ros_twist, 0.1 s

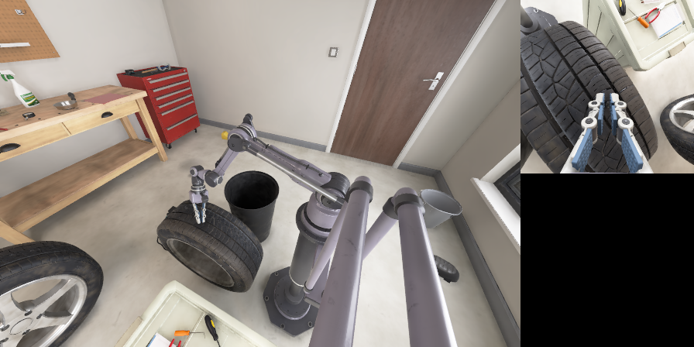R 515 75 684, -19 42 -88, 52 81 27, 8. Camera 37 403 1396, 33 -69 -64, -90 -43 0

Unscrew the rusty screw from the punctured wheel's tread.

twist: {linear: {x: -0.005, y: 0.006, z: -0.005}, angular: {x: 0.00, y: 0.00, z: 0.04}}
gripper: {position: 0.009}
